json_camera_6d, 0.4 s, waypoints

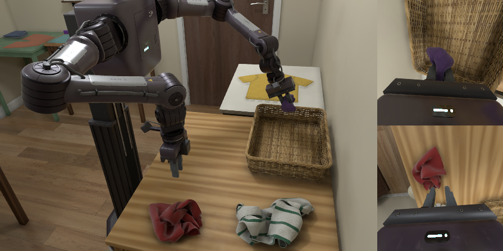R -35 138 949, 7 83 55, 30 -54 78, 24. L 432 -83 1317, 49 80 36, -82 28 50, 16. Base. Camera 820, -8 -84 -54
{"right": {"position": [-0.035, 0.138, 0.949], "rotation": [-0.950, -0.108, 0.293, 0.303, -0.543, 0.783], "gripper": 0.024}, "left": {"position": [0.432, -0.083, 1.317], "rotation": [-0.297, 0.538, -0.789, -0.821, 0.279, 0.498], "gripper": 0.016}, "base": [0.000, 0.000, 0.000]}

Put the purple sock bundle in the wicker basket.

{"right": {"position": [-0.035, 0.138, 0.949], "rotation": [-0.950, -0.108, 0.293, 0.303, -0.543, 0.783], "gripper": 0.024}, "left": {"position": [0.503, -0.030, 1.326], "rotation": [-0.296, 0.539, -0.788, -0.776, 0.345, 0.528], "gripper": 0.012}, "base": [0.000, 0.000, 0.000]}
